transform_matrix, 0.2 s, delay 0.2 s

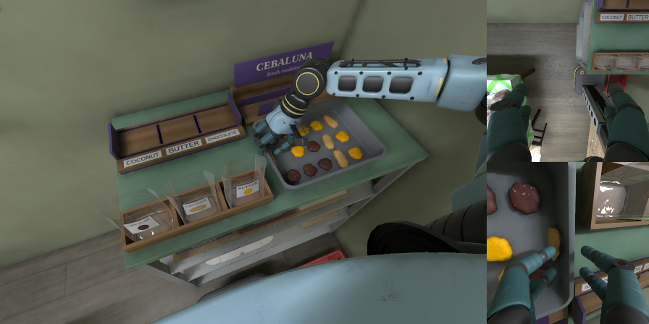R 444 -213 914, 3 34 -94, -1 94 34, 35, tips 19 -24 131, 19 26 131, -19 26 131, -19 -26 131. L 329 320 1220, 0 0 -100, 0 -100 0, 112, tips 19 66 131, 19 -66 131, -19 -66 131, -19 66 131. Base. Head -20 57. Camera 119 -23 1415, 50 -19 -84, -34 -94 0
right matrix: -0.999 -0.015 0.031 0.444 -0.003 0.941 0.338 -0.213 -0.035 0.338 -0.940 0.914; gripper: 0.035; thumb: 0.019 -0.024 0.131; index: 0.019 0.026 0.131; middle: -0.019 0.026 0.131; ring: -0.019 -0.026 0.131
left matrix: 1.000 0.000 -0.003 0.329 0.000 -1.000 -0.003 0.320 -0.003 0.003 -1.000 1.220; gripper: 0.112; thumb: 0.019 0.066 0.131; index: 0.019 -0.066 0.131; middle: -0.019 -0.066 0.131; ring: -0.019 0.066 0.131
base: 0.000 0.000 0.000
head: -0.349 1.001

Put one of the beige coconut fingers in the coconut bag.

right matrix: -0.999 -0.018 0.041 0.445 0.005 0.867 0.499 -0.243 -0.044 0.498 -0.866 0.893; gripper: 0.029; index: 0.019 0.023 0.132; middle: -0.019 0.022 0.131; ring: -0.019 -0.024 0.131
left matrix: 1.000 0.000 -0.002 0.330 0.000 -1.000 -0.001 0.319 -0.002 0.001 -1.000 1.221
